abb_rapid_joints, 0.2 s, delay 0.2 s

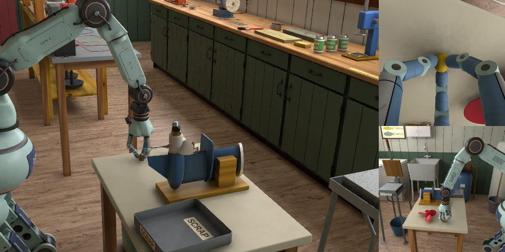R joints -11 47 104 -3 22 17, 463 98 24, 1 1 -100, 100 -6 1, 13, tips 0 -15 146, 13 7 145, -12 7 145. Torso joints 283. Base. Camera 217 -1551 796, 24 90 -36, 97 -24 3
MoveAbsJ [-11.0,46.6,103.5,-3.3,21.9,17.3], vmax, fine, tool0;
g_MoveTo 13.1;
Set_thumb [0.0,-15.2,146.2];
Set_index [12.5,6.8,145.2];
Set_middle [-12.4,6.9,145.2];
Set_torso [283.3];
Set_base [0.0,0.0,0.0];

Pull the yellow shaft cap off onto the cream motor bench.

MoveAbsJ [-11.0,46.6,103.6,-3.3,21.8,17.2], vmax, fine, tool0;
g_MoveTo 0.0;
Set_thumb [0.0,-2.3,140.1];
Set_index [1.5,-2.2,138.2];
Set_middle [-2.4,-3.1,138.2];
Set_base [0.0,0.1,0.0];
